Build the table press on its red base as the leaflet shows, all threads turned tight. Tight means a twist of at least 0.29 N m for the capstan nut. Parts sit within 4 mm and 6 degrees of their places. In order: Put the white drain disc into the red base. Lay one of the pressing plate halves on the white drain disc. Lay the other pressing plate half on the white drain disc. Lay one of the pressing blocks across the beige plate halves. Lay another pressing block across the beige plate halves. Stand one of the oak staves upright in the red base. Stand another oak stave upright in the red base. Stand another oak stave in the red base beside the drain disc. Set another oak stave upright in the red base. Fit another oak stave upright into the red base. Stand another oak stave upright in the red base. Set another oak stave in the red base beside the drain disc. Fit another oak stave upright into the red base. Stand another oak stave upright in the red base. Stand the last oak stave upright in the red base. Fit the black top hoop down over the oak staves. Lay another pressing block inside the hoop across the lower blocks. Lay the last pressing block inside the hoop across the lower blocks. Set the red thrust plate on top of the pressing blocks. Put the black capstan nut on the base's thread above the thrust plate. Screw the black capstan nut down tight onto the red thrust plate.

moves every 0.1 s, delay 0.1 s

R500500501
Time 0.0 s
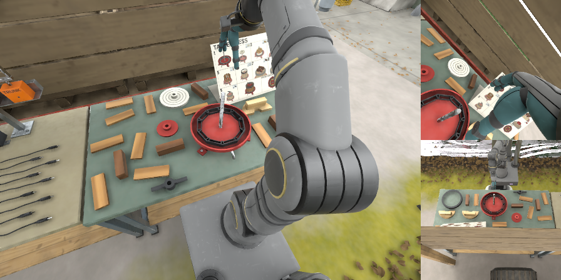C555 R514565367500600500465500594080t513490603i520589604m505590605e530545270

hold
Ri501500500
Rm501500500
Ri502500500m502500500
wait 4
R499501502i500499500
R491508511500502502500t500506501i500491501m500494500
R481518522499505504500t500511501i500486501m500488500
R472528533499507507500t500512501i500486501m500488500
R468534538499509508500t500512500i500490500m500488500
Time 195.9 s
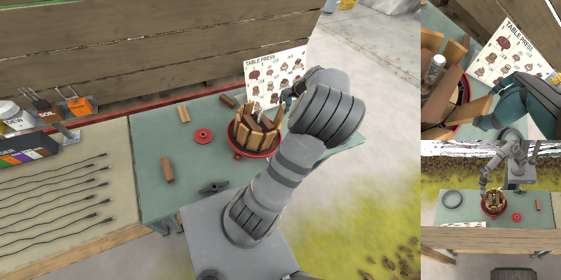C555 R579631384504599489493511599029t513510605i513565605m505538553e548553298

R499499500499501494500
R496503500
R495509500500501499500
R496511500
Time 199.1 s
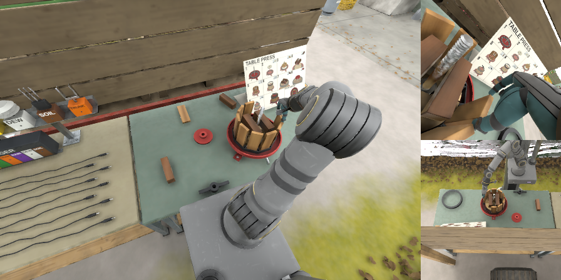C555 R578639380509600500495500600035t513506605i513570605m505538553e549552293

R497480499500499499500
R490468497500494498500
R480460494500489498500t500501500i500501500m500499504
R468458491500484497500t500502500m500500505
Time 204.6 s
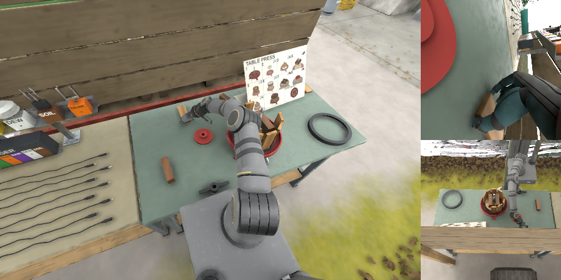C555 R466685411482585549406500465032t512508605i512568605m505537562e528604339

Rt501500500i501499500
Rt501504500i501495500m500500499
Rt501506499i501493499m500500497
R500498500t501507499
R500487501501500501500t500507499i501492499m500500497
R499473503503500501500t500508500m500500497
R498456506505500502500
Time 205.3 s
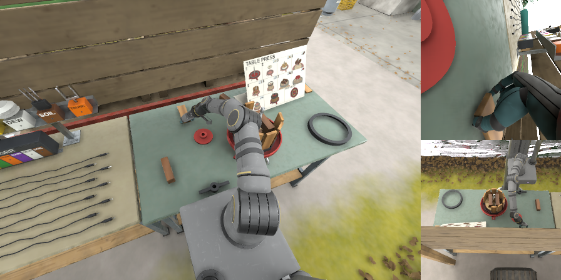C556 R466684411482585549406500465029t513509604i513565605m505537559e528603339

R498444508506500502500m500500497
R497437509507500503500e503464490
R497437509508500503500
R497446508507500503500m500501498
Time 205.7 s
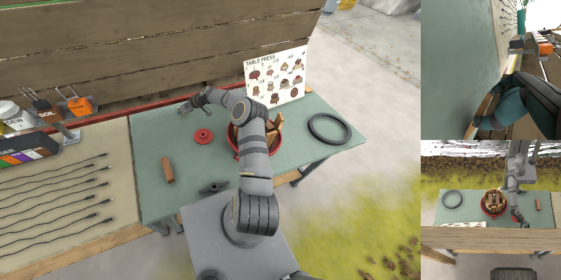C556 R465665414480581555406500465029t513509605i513565605m505537556e530592336

R498457507505500502500
R499475504503500501500
R500489502
hold
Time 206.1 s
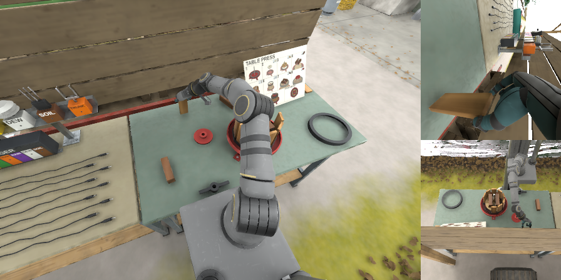C555 R464649416477576561406500465030t513509605i513565605m505538554e530584333

hold
R516494499t500509499i500491499
R533488497t501512499i501489499
R550481495m500500499
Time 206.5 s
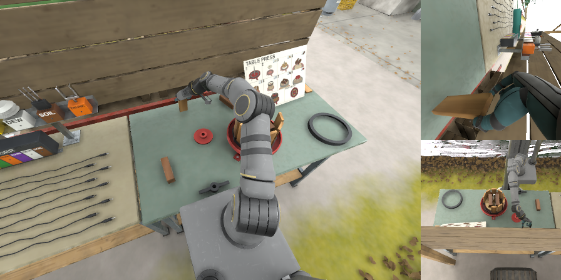C556 R465648416477576561406501465030t513509605i513565605m505538554e531583333

R556479493t500512499i501488499
R560478493i501488498
R560478493499500500500
R561478494497503500500
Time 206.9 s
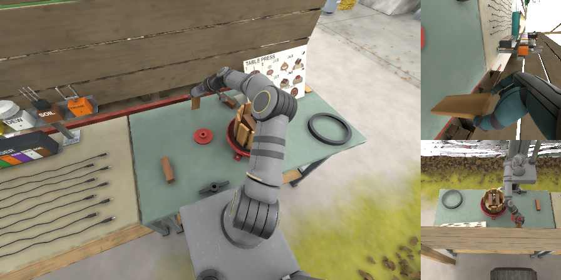C555 R485641414477576561406500465029t513510605i513565606m505538553e542576327

R561478494494506499500
R560478494491510499500
R560479494488513499500
R560479495487515500500
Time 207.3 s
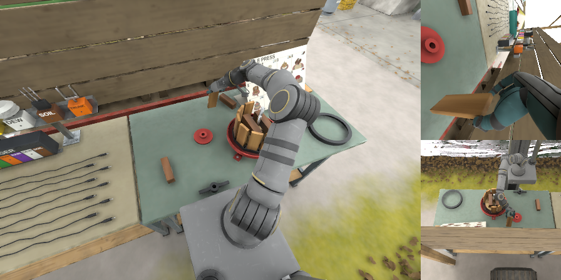C555 R507633412482580558404499471029t513509605i513565605m505538553e550571321

R561480495486515500500
R562482495487515501500
R562483495487515502500
R562486495487516503500
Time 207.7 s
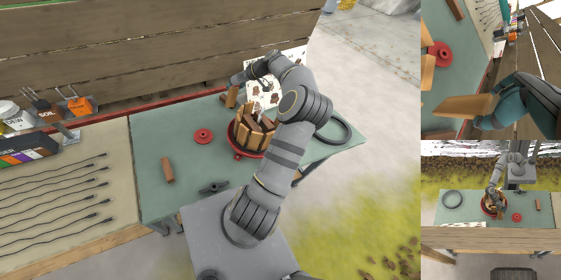C555 R530626410492588546401496490029t513509605i513565605m505538553e553569317

R562489495487516503500
R560497495487516504500
R556505494488514504500
R541515490492511504500
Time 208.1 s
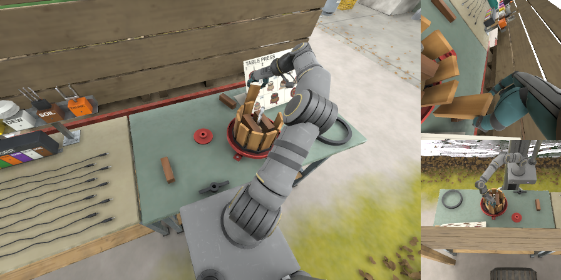C555 R553622408496595532401492512029t513509605i513565605m505538553e558573318

R525521486496508504500
R510520485
R502514486500502502500
R499508491
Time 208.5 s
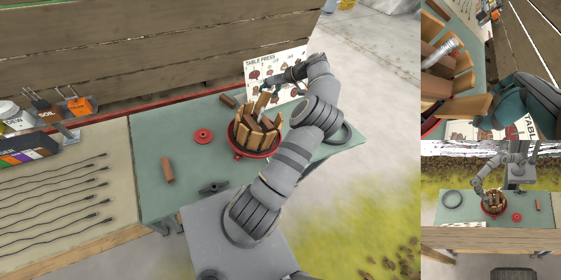C555 R564628403494596526404488524029t512509605i513565605m505538553e563576317

hold
hold
hold
R498499500504500499500
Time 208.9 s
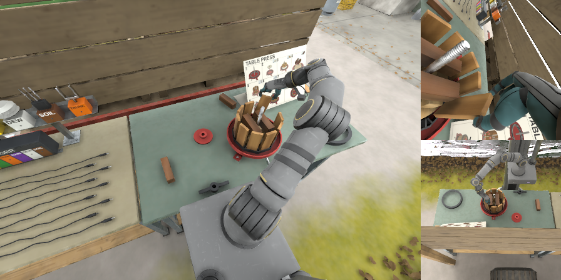C555 R564630401493596526404487524029t512509605i513565605m505538553e563574315

R497499500508500498500
R497503498
R498509496
R499511496
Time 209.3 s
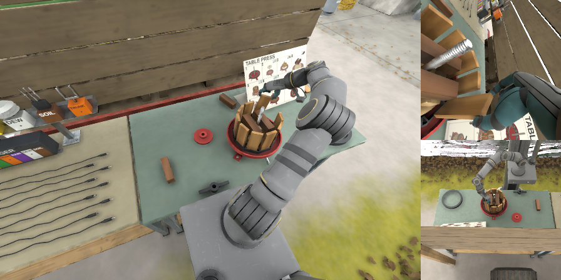C555 R564631401495594532404487523029t512509605i513565605m505538553e563571312

R499509498501500500500
R500505499505500499500
R500503499509500498500
R501501499511501496500
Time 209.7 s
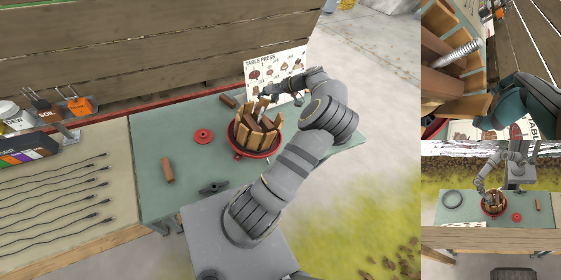C555 R563634400495594535404487523029t512509605i513565605m505538553e564571311

R501501498511501495500
R496502500506501492500
R490503502501501491500
R488504504498500492500
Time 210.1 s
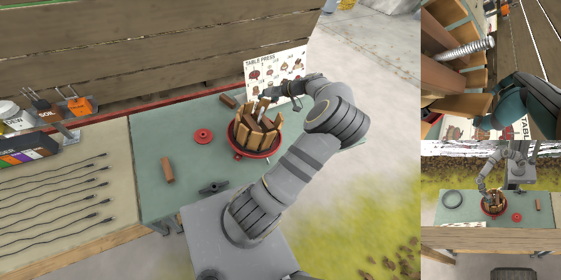C555 R564635400501589546403490522029t512509605i513565605m505538553e564567307

R489506504496500494500
R494507503494500498500
R497506502492500501500
R499506502491500502500
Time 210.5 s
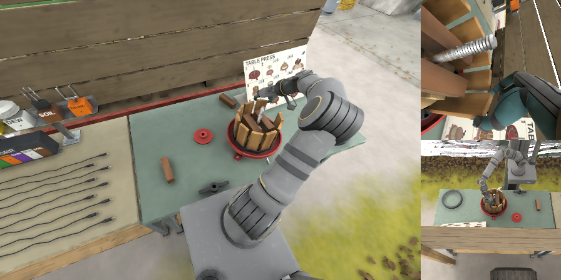C555 R560637401509590542403499523029t512509605i513565605m505538553e560566308

R500506501491500502500
R499504501494500501500
R499501500497500501500
hold
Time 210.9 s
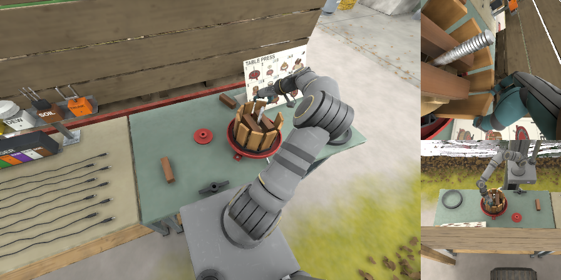C555 R560639401507594533403499523029t512509605i513565605m505538553e560569312

Rt502512499
R500500501
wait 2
Rt501509499i501492499
Rt500503500i500497500
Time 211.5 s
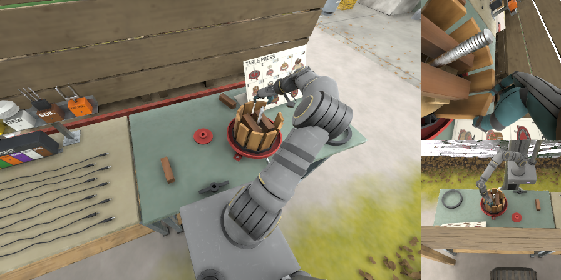C555 R560639401507595532403499523029t513509605i513565605m505538553e560569313

Rt500499500i500501500
Rt500499500i500501500
Rt500498500i500502500
Rt500498500i500502500
Rt500497500i500504500
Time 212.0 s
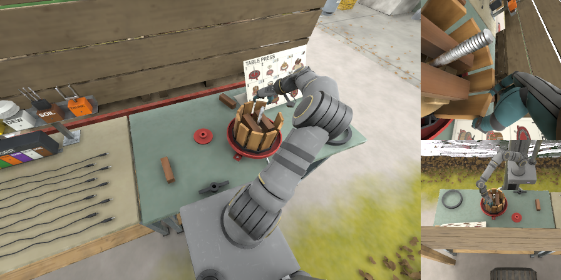C555 R560639401506595532403499523032t513507605i513567606m505538553e560569312

hold
R499498500i500503500
R499491500i500502500
R499482501499501500500
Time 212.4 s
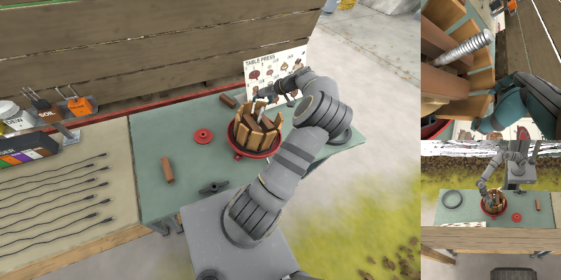C555 R560639401506595532403499523037t513504605i513570606m505538553e560569312

R499476503498505500500i500499500
R498476505497510501500t500501500i500501500m500499503
R497481507495515502500t500503500m500500505
R496486509494519502500m500500505
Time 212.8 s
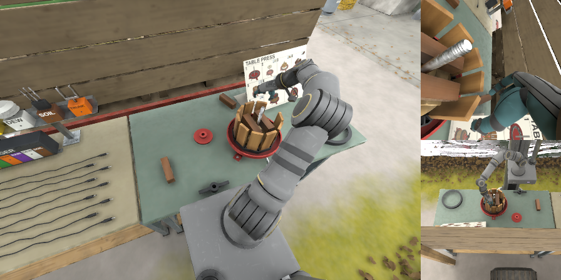C555 R560632402508595530404499529037t513504605i513571606m505537553e558566311

R496489511494521503500m500500505
R496490511494521503500m500500504
R497490511494521504500m500499504
R497490511494521504500
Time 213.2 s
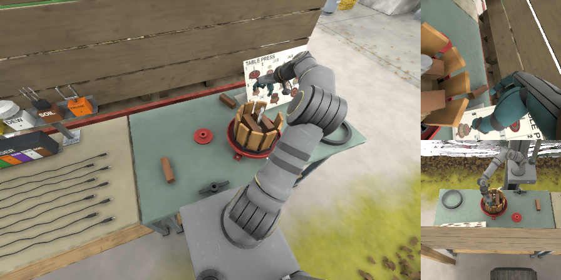C555 R558627405511597520414499551035t513507605i513572606m505537560e554564312

R496491511494521505500
R496491511495521505500
R497491511495521505500
R497490510496521505500
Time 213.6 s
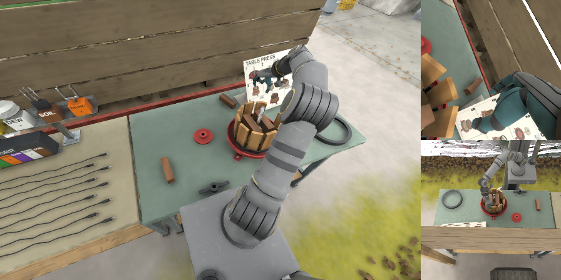C555 R557624408509599510431499572034t513507605i513572606m505536562e550564313

R497490511496521506500
R497490510497521506500
R497491510497521507500
R497490510497521507500
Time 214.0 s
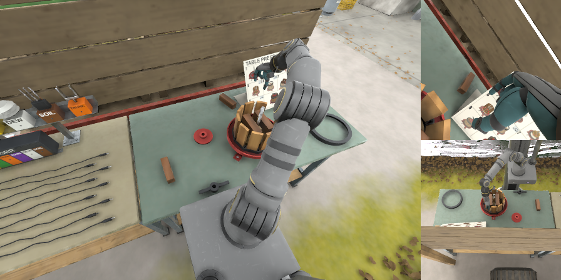C555 R556620412503600502453499588034t513507605i513572606m505536562e547564315

R498490510498521507500
R498491510498521507500
R498491510499521507500
R497491510499521507500
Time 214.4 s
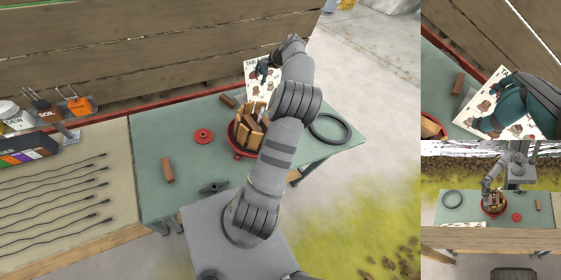C555 R555617415494600500478499598034t513507605i513572606m505536562e544563316

R497490509499521507500
R497490509500521507500
R497490509501521507500
R498491509501521507500
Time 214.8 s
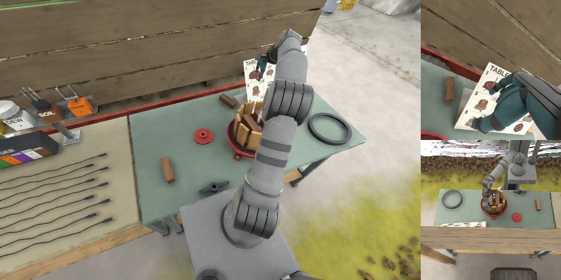C555 R554613419485599501505500600034t513507605i513572606m505536562e541563317

R498491509501521507500
R497491509502521507500
R497492507502518506500
R498494505502514504500
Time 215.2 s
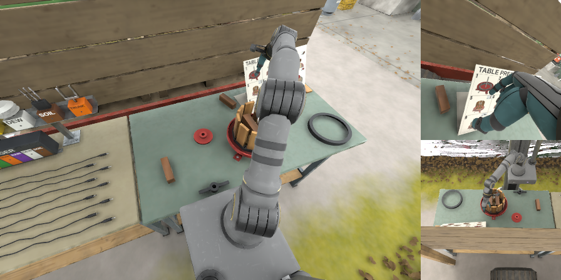C555 R552610422477597508531500595034t513507605i513572606m505536562e537563317

R499496503501508502500
hold
hold
hold
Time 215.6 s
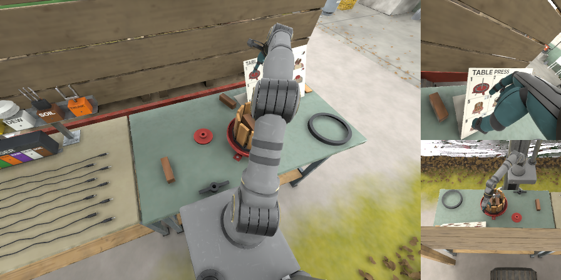C555 R552608424475596512543500590034t513507605i513572606m505536562e534563317

B500498500
B500492500
B500484500
B500475500
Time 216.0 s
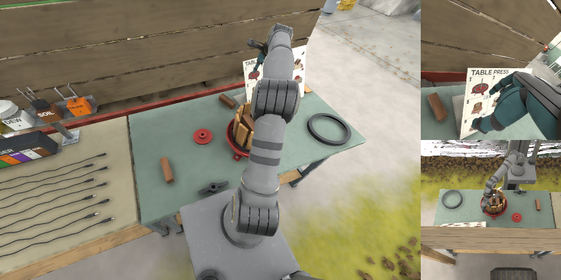C555 R552608424475596513543500590034t513507605i513572606m505536562e534563317

B500467500
B500459500
B499452500
B499446500
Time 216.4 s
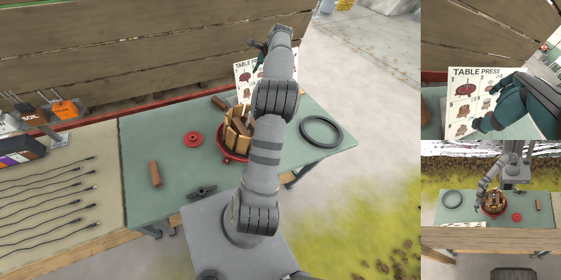C555 R552608424475596513543500590034t513507605i513572606m505536562e533563317

B500441500
B500437500
B499433499
B499430499
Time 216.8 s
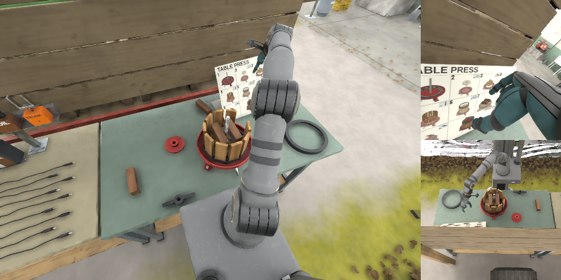C556 R552608424475596512543500590034t513507605i513572606m505536562e531563316

R501500500 B500429500
B500429500
B499429500
B499431500
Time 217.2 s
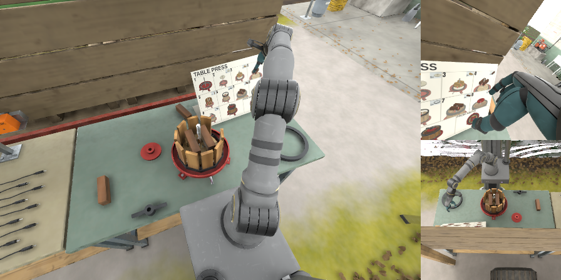C556 R552608424475596512543500590034t513507605i513572606m505536562e531563316

B500434500
B500438500
B500443500
B500449500
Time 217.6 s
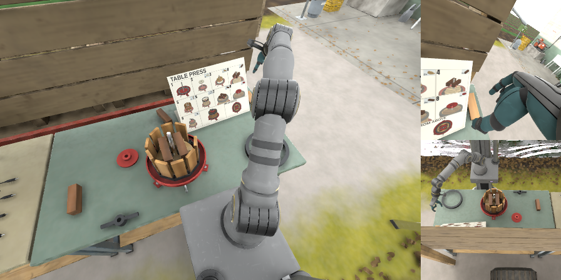C556 R552608424475596512543500590034t513507605i513572606m505536562e531563316

B499455500
B499462500
B500470500
B500478500
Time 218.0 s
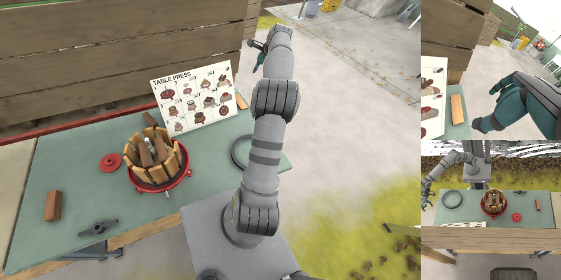C555 R552608424475596512543500590034t513507605i513572606m505536562e532563317

B500487500
hold
hold
hold
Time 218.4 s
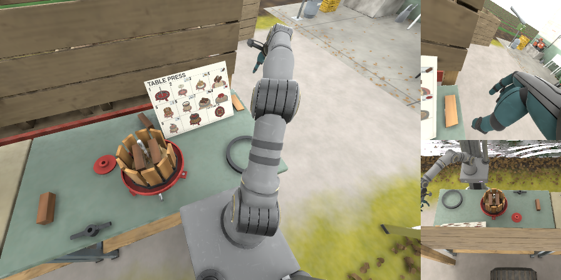C556 R552608424475596512543500590034t513507605i513572606m505536562e534563317

hold
hold
hold
R499502501500501500500t500499500i500501500
R497512507501505501500t500497500i500503500
